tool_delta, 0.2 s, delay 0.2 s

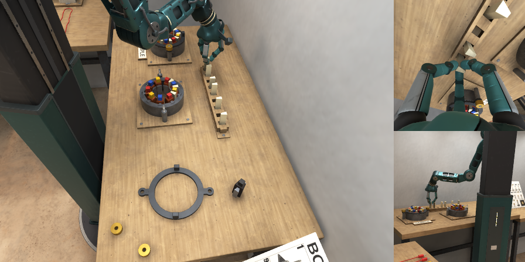R 72 584 829, 0 100 0, -98 0 -18, 6, tips 0 -11 151, 10 6 151, -10 6 151. Base. Camera 665, 4 78 62, 100 -5 0

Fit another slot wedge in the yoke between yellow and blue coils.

R500502443500500503504t500518489i475486481m525486482 B500500500
